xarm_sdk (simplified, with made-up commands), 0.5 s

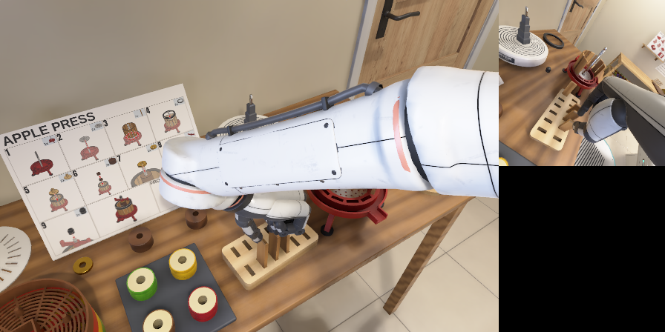R 495 281 150, 0 0 -100, 45 -89 1, 4, tips 21 48 176, 22 85 178, 8 62 106, -14 57 94, -31 55 84. Base. Camera 95 372 711, 72 -11 -69, -15 -99 0
arm.set_servo_cartesian([494.7, 280.7, 149.5, 179.7, -0.2, 26.6])
arm.set_gripper_position(28)
arm.move_thumb(21.2, 48.1, 176.3)
arm.move_index(22.3, 85.5, 178.4)
arm.move_middle(8.4, 62.3, 105.6)
arm.move_ring(-14.1, 56.7, 94.1)
arm.move_little(-30.6, 55.3, 84.3)
base.move(0.0, 0.0, 0.0)

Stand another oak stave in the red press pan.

arm.set_servo_cartesian([495.2, 279.6, 146.8, 179.9, -0.1, 26.7])
arm.set_gripper_position(29)
arm.move_thumb(21.4, 47.6, 176.2)
arm.move_index(22.1, 85.5, 178.4)
arm.move_middle(8.3, 62.3, 105.7)
arm.move_ring(-14.1, 56.7, 94.0)
arm.move_little(-29.7, 55.3, 84.0)
base.move(0.0, -0.1, 0.0)
